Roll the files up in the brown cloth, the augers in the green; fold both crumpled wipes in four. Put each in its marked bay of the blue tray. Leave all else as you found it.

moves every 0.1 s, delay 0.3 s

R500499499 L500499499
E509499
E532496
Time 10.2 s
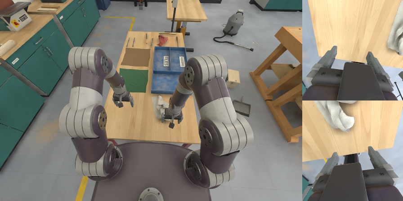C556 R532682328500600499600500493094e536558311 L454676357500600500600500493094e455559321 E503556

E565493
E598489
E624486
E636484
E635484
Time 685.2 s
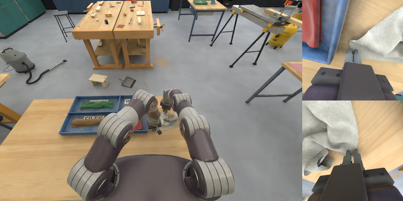C552 R531722392500600499420501560012e537620340 L504723350500600500598500520007e491601326 E500552

hold
R499502498500500500497
hold
hold
hold
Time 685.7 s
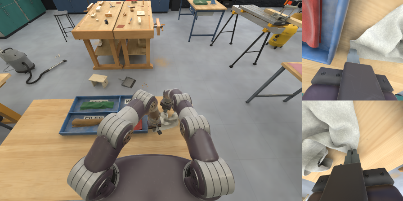C552 R532722392500600500420500560005e537620340 L504723350500600500598500520000e491601326 E500552

hold
R499502499500500500507
hold
hold
R500502498
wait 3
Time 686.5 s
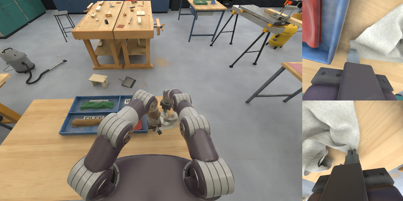C552 R531722392500600500420500560003e537620340 L504723350500600500598500520000e491601326 E500552

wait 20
R500502498500499500490
hold
hold
hold
hold
L499499499500500500538
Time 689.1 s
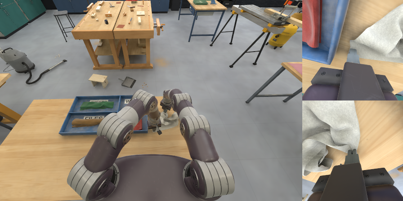C552 R532722392500600500419500559002e537620339 L504723350500600500598500520000e491601326 E500552

L499497499500498500500
L500492499500492500500
L500488498500486500500
L500491498500483500500
L500496499500483500500
L500499500500483500500
L500499500500483500500
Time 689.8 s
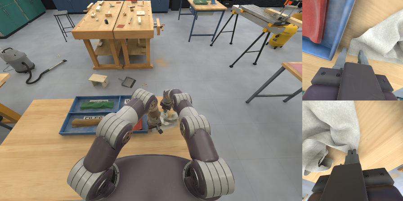C552 R532722392500600500419500559002e537620339 L504720349500600500595500531038e491598325 E500552

L500499499500483500500
L500499499500483500500
L500499499500483500500
L500499499500483500500
L499499499500483500500
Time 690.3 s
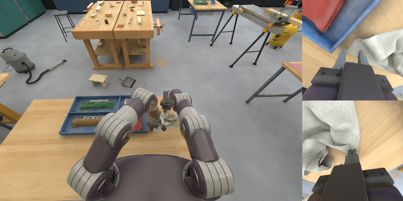C552 R532722392500600500419500559002e537620339 L504719349500600500582500557038e491597325 E500552

L499499499500484500500
L500499499500490500500
hold
hold
hold
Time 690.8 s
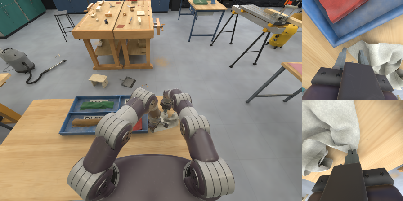C552 R532722392500600500419500559002e537620339 L504719349500600500557500582038e491597325 E500552

L499504500501500499500
L498509501502500499500
L499511500
L499509499
L500504500
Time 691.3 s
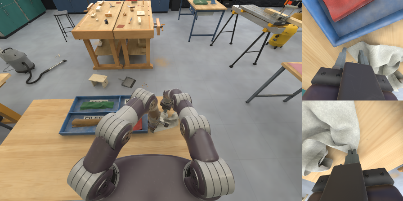C552 R532722392500600500419500559002e537620339 L504720349501600501554499584038e491598325 E500552

hold
hold
L499502499500500499497
hold
L499502499501500500497
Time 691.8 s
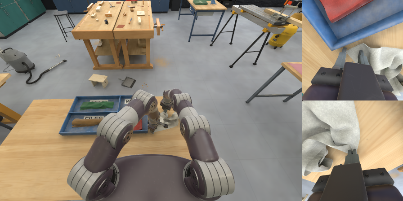C552 R532722392500600500419500559002e537620340 L504723350501600501555498584038e491601326 E500552

hold
L500502499500500500497
hold
L500502500500500500497
hold
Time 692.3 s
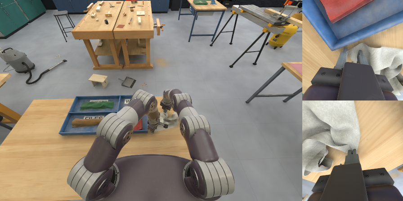C552 R532722392500600500419500559002e537620340 L504723350501600502555498584034e491601326 E500552

L499502499501500500497
hold
L499502499500500500497
hold
hold
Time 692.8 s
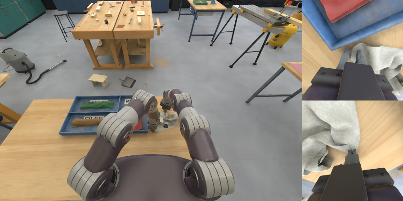C552 R532722392500600500419500559002e537620340 L504723350501600502554498584025e491601326 E500552

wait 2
L499502499500500500497
hold
L499502499500500500497
hold
L500502499500500500497
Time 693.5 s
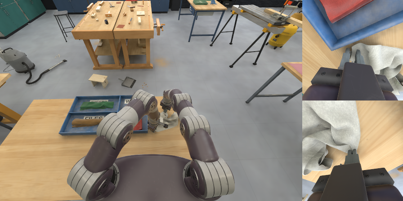C552 R532722392500600500419500559002e537620340 L504723350501600502554498584020e491601326 E500552

hold
L499502499500500500497
hold
L499502498500500500497
hold
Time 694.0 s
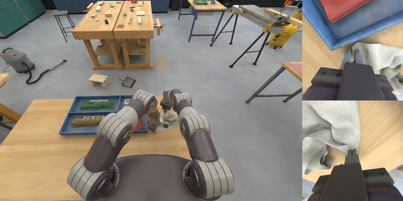C552 R532722392500600500419500559002e537620340 L504723350501600502554498584015e491601326 E500552

L499502498500500500497
hold
L499502499500500500497
hold
hold
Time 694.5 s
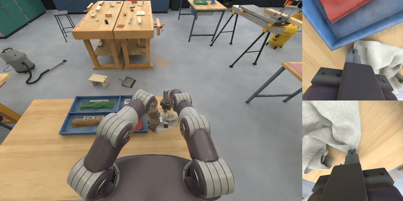C552 R532722392500600500419500559002e537620339 L504723350501600502554498584004e491601326 E500552

hold
hold
L499502499500500500507
L499502499500500500490
hold
hold
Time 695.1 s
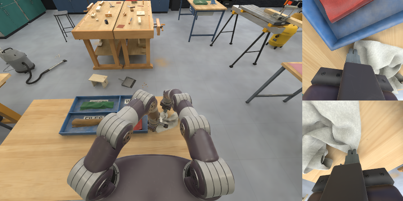C552 R532722392500600500419500559002e537620340 L504723350501600502554498584003e491601326 E500552

hold
hold
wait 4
R500497498 L500496498499502500500
R500490498 L500489498499504500500
R501481499 L501480498499506501500
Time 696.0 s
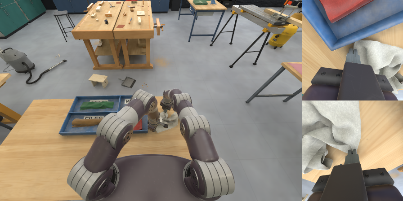C552 R532722392500600500419500559002e537620340 L504723350501600502554498584003e491601326 E500552

R502474498 L501474497499508501500
R502471496500501500500 L501472496499510501500
R503472495 L500472496499512500500
R504473496499502500500 L499473497500515500500
R505473495499503500500 L499474498500517500500
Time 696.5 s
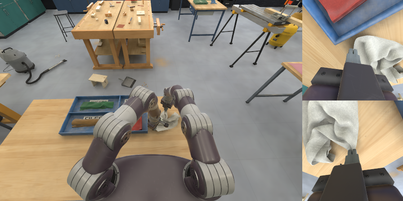C552 R532714391500600501420500559002e537612339 L505714349500600501563499578002e491594324 E500552

R506474494500504500500 L499475497499518501500
R506474494500504500500 L498474497499518500500
R505473494500504500500 L498474497500518500500
R505473494499503500500 L498474497500518500500
R505474494499503500500 L498474497500518500500
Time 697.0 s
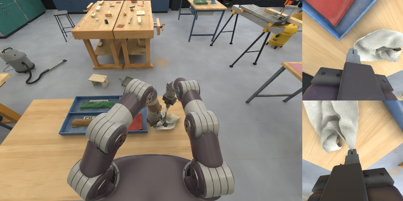C552 R535701389500600500422500563002e539597337 L505701347500600500581500559002e489581320 E500552

R505474494500503500500 L498474497500518500500
R505474494500504500500 L498474497500518500500
R506474494499504500500 L498474497500518500500
R506473494499503500500 L498474497500518500500
R505473494500503500500 L498474497499518501500
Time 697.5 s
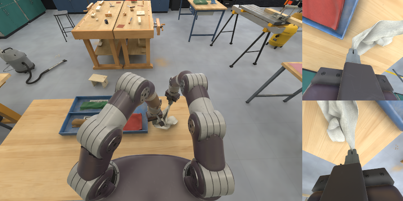C552 R538687386500600500426499568002e541584334 L504687347500600501596499528003e485570315 E500552

R504474494501504500500 L498475498499518501500
R505475493502504500500 L498476497500519500500
R505476492502504500500 L498476498500518500500
R505475492502505500500 L498475499500518500500
R505475492503505500500 L497475498500518500500
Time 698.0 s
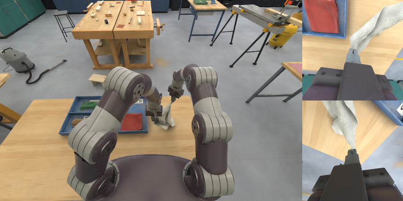C552 R541672383499600501432499573002e543573328 L503672346500600500600500490003e481560309 E500552

R505475492503504500500 L497476498500518500500
R505475492503504500500 L497476498500518500500
R505476492503505500500 L498476499500518500500
R505476492503505500500 L498476498500518500500
R505475492503504500500 L497476498500518500500
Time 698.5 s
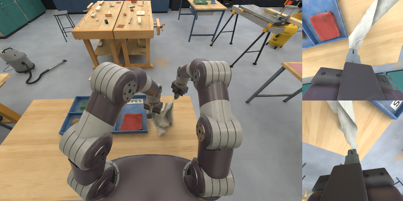C552 R544659379500600507438494578002e545561320 L502659345500600500590500457003e477552303 E500552

R505475492503504501500 L497476498500518500500
R505475492503505501500 L497476498499518500500
R505475492502505500500 L498475499500518500500
R505476492502504500500 L498477499500518500500
R504481493502503500500 L498481498500515500500
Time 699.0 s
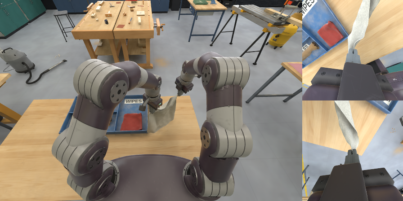C552 R547646376500599513445489583002e546552311 L501646345500600500570500429003e473546297 E500552

R503486495502503500500 L498486498500510500500
R501492497 L499492499500505500500
hold
hold
hold
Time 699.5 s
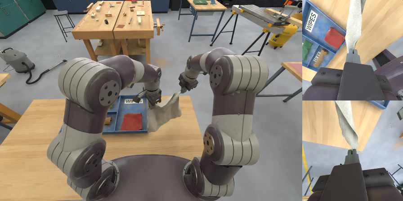C552 R549636373500599517451485586002e547546303 L500636345500600500550500414003e470543293 E500552

hold
hold
hold
hold
hold
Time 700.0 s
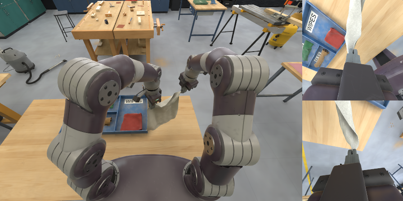C552 R549636372501599517451485586002e547546302 L500636345500600500549500413003e470543293 E500552

hold
hold
hold
hold
hold
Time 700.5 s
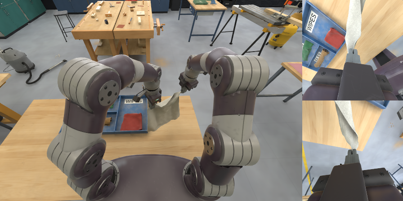C552 R549636372501599517451485586002e547546302 L500636345500600500549500413003e470543293 E500552

hold
hold
hold
hold
hold
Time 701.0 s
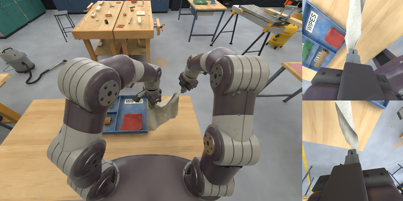C552 R549636372501599517451485586002e547546302 L500636345500600500549500413003e470543293 E500552

hold
hold
hold
hold
hold
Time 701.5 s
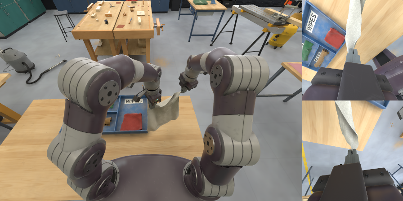C552 R549636372501599517451485586002e547546302 L500636345500600500549500413003e470543293 E500552

hold
hold
hold
hold
hold
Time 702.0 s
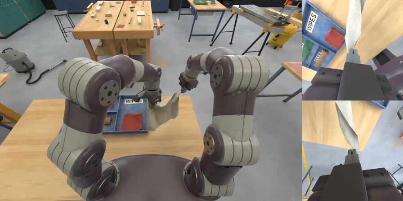C552 R549636372501599517451485586002e547546302 L500636345500600500549500413003e470543293 E500552

hold
hold
hold
hold
B496503500
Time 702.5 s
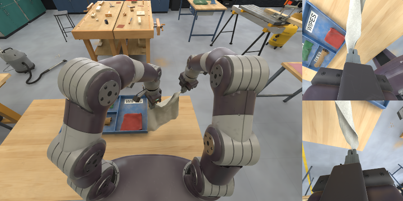C552 R549636372501599517451485586002e547546302 L500636345500600500549500413003e470543293 E500552

B487509501
B476516503
B466522504
B457527504
B451531504
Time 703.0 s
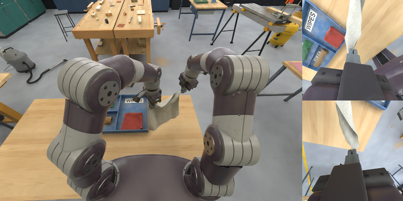C552 R549637371500599517451486586002e547546301 L499636344500600499550499413003e469542292 E500552

B448534505
B447534505
B449533505
B452531505
B458528504
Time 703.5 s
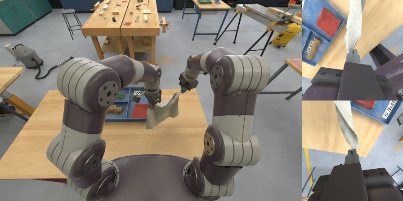C552 R549636372501598517451485586002e547545302 L500635344500600500549500413003e470542293 E500552

B466522503
L501500501 B476516502
B486509502
hold
hold
